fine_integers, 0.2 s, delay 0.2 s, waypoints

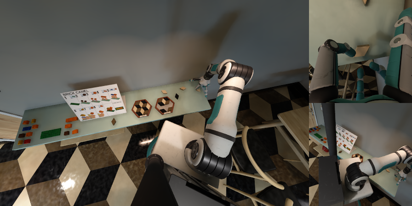R 710 21 59, 0 0 -100, 85 -53 0, 48, tips 0 -32 133, 112 -36 130, 19 26 133, -19 26 133, -113 -37 129. Base. Camera -1 211 937, 38 16 -91, 40 -92 0
70985,2143,5930,-27487,-15173,-86,4826,0,-3182,13305,11160,-3603,13042,1874,2608,13283,-1916,2620,13324,-11259,-3659,12943,0,0,0

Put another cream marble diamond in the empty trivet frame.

71117,2327,4859,-27624,-14964,-8,4818,0,-3145,13351,11424,-3677,12762,1886,2612,13275,-1928,2625,13316,-11199,-3644,12954,3,-40,-1
